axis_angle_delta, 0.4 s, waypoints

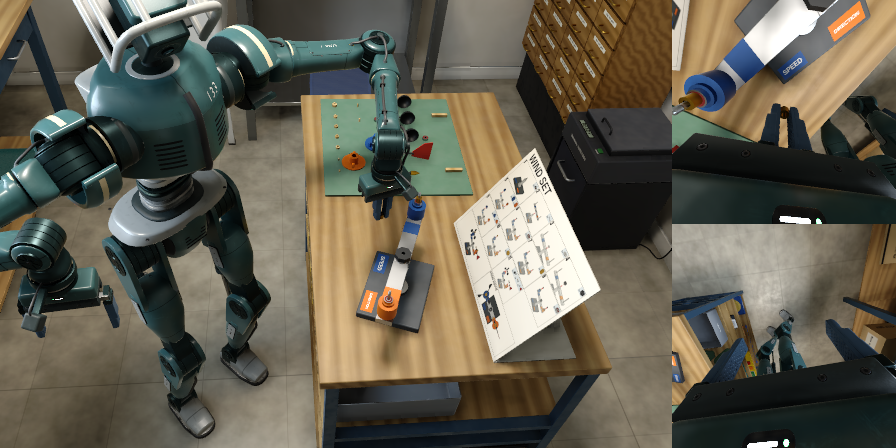R 258 -386 300, 0 -1 -100, -62 -78 1, 110. L 405 290 156, 1 0 -100, -46 -89 0, 12. Base. Camera 931 -548 1182, -42 53 -74, 76 65 4

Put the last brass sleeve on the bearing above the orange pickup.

right position: 0.0 0.0 0.0
left position: 10.5 -12.0 5.7; rotation: -0.42 0.04 0.91 1.1; gripper: 0.0
base: 0.0 0.0 0.0
